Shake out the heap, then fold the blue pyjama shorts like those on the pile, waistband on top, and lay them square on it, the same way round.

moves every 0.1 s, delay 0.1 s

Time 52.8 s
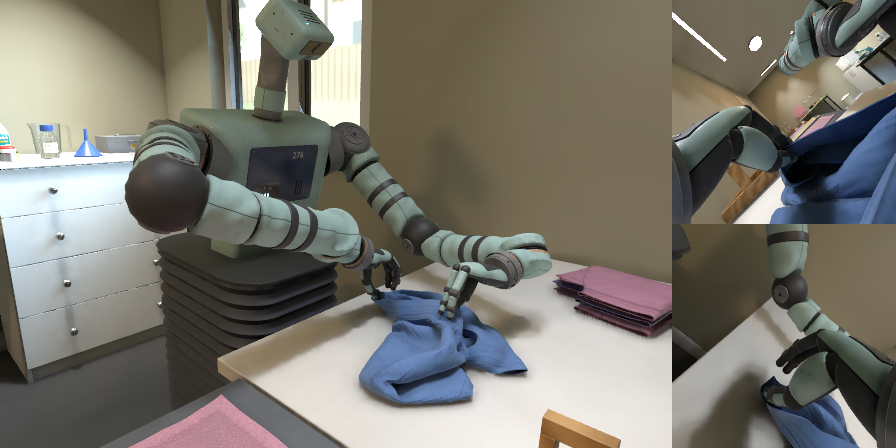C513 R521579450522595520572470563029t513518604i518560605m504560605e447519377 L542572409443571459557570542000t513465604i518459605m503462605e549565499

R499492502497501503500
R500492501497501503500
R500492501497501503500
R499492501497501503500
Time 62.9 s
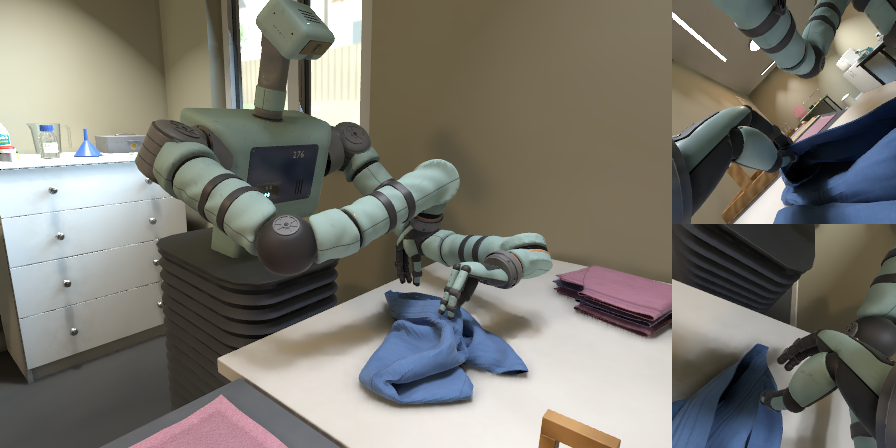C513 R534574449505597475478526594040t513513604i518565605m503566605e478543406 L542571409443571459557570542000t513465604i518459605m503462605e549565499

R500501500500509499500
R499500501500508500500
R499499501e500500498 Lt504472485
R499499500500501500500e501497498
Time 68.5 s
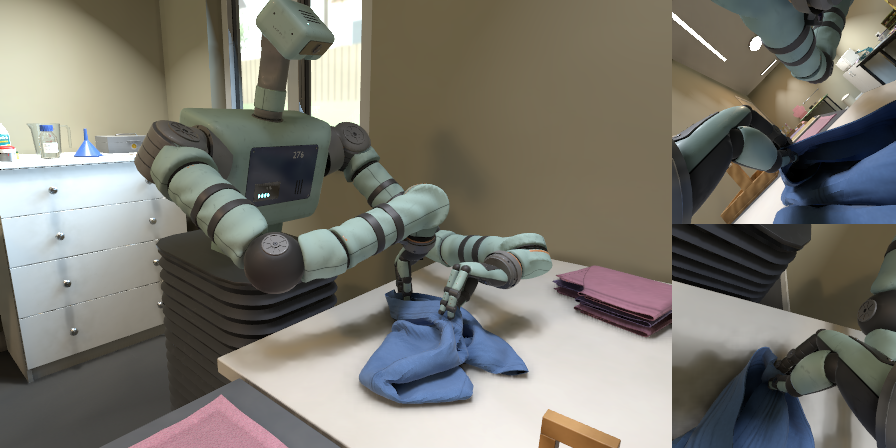C513 R532584450502597474493526596000t513531605i518542605m502540605e474550405 L542572409443571459557570542000t513465604i518459605m503463605e549565499

hold
hold
R498499500
hold
R499499500
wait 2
R498496501500496500500 L500496500500499499500
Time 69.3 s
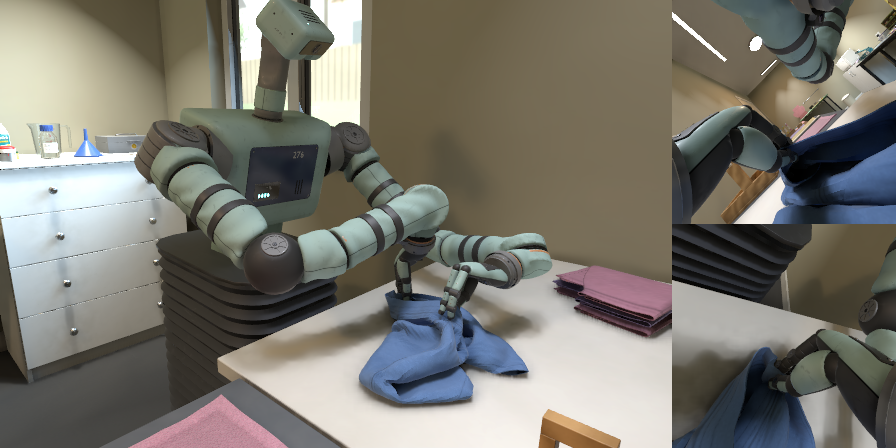C513 R532584450502597474493526596000t513531605i518542605m502540605e474550405 L542572409443571459557570542000t513465604i518459605m503463605e549565499

R497493500500492500500 L502494500
R496491500500490500500 L503494500500498500500
R496491499500489500500 L503494499500498500500
R496490499500488500500 L503493500500499499500
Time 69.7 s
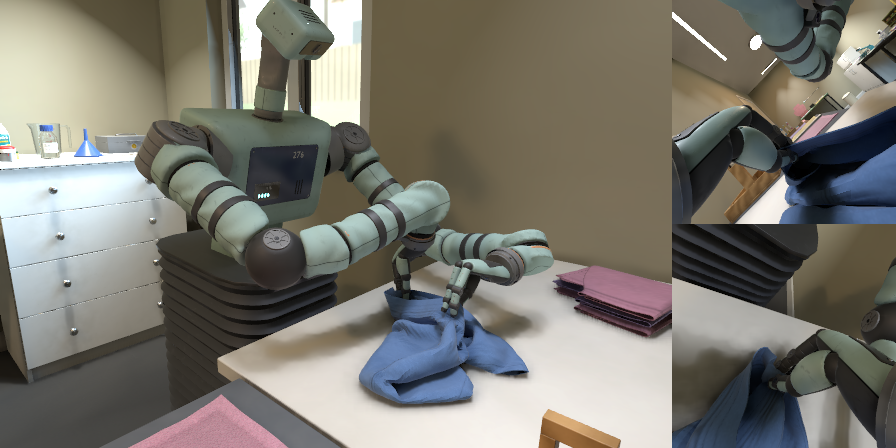C513 R532582450504597475483526595000t513531605i518542605m502540605e475547404 L543570409444571458557570543000t513465604i518459605m503463605e549565499

R495490499500488500500 L503492500500499499500
R495490499500488500500 L503491500500498499500
R495489498500487500500 L503491500501498499500
R495488498500486500500 L504491500501498499500
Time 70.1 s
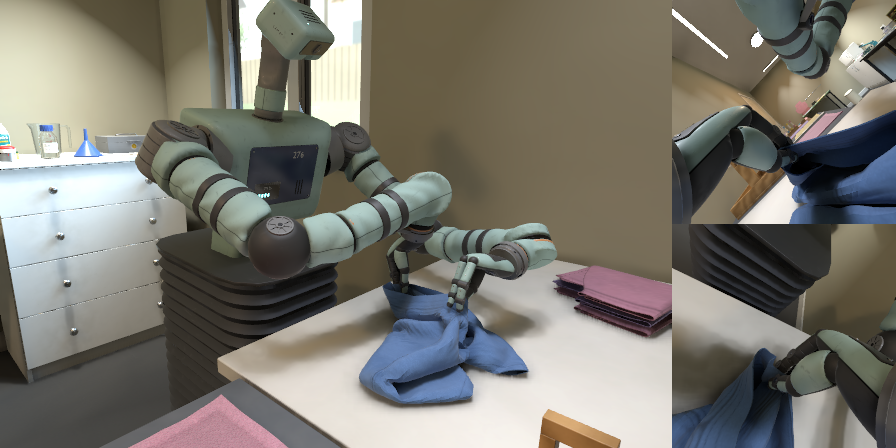C513 R530578449509597476466526590000t513532605i518542605m502540605e476542403 L545567408446572457556569545000t513465604i518459605m503463605e550564499

R494488498500486500500 L505490500500498500500
R494488497500486500500 L505490501500498500500
R494487496500485500500 L505490501500498499500
R493487496500484501500 L505489501500497499500
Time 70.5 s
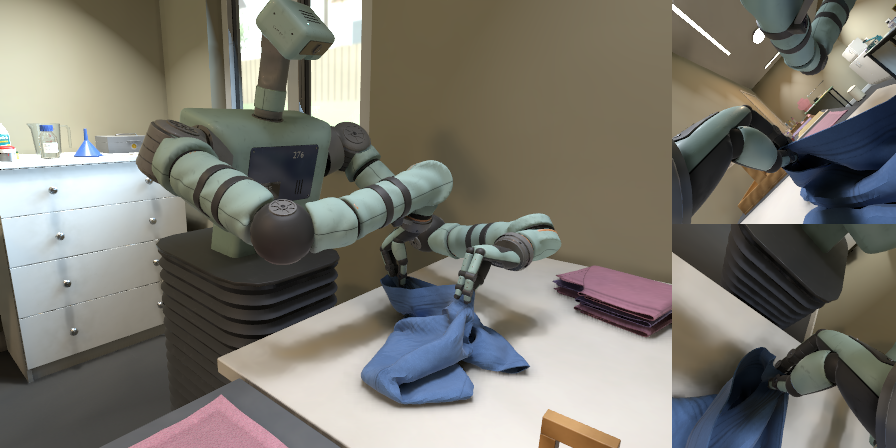C513 R528574448514597478447526581000t512532605i518542605m502540605e478536401 L548564408448573456555569547000t513465604i518459605m503463605e552562499

R493486496500482501500 L505488502501496499500
R493485494500481501500 L507488502501495499500
R492485493500480501500 L507487502501494499500
R491485492500479501500 L508487503501493499500
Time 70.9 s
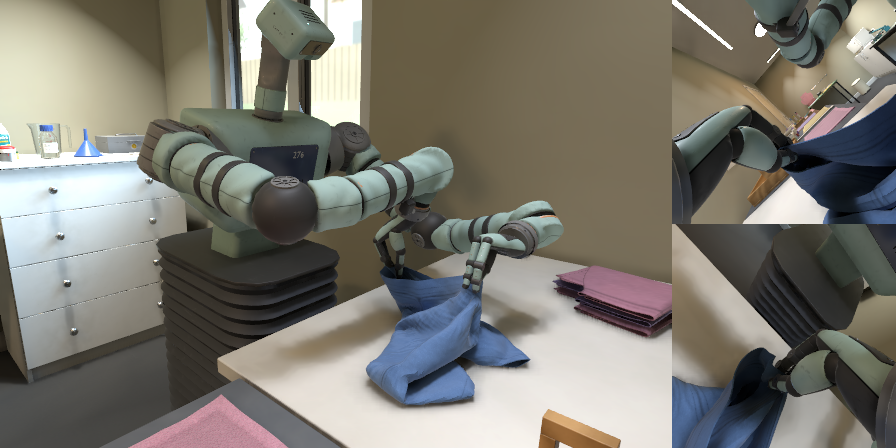C513 R526568446519597483427525564000t512532605i518542605m502540605e479527399 L551560409451574454554567551000t513465604i518459605m503463605e554561501

R491484491500479501500 L509486503501493498500
R491484491501478501500e499479496 L509485503502493498500
R491483489501478502500 L509485504502493499500
R490483489500478502500 L509485504501493499500
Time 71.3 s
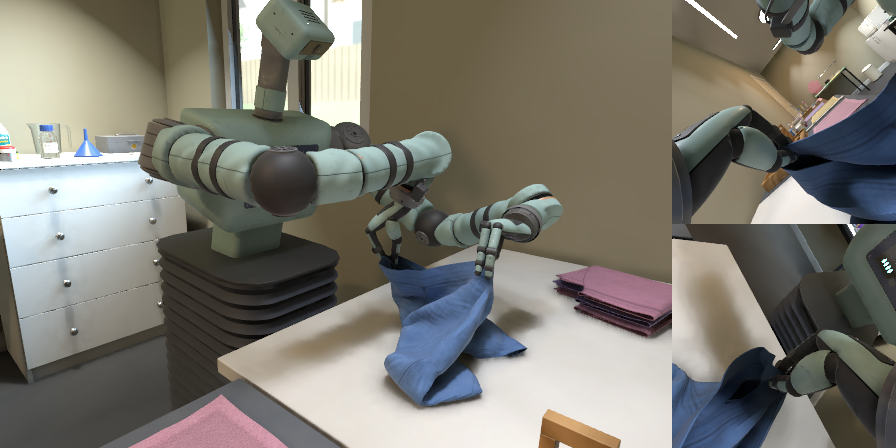C513 R522562442522597491410524536000t512532605i518542605m502540605e479517396 L556554410458576451549565558000t513465604i518459605m503463605e557561504

R490483489500477501500 L508484505501493499500
R491482489500477501500 L507483506501493499500
R491482489500476501500 L507483506502492498500
R492482488498476501500 L506484506502491500500
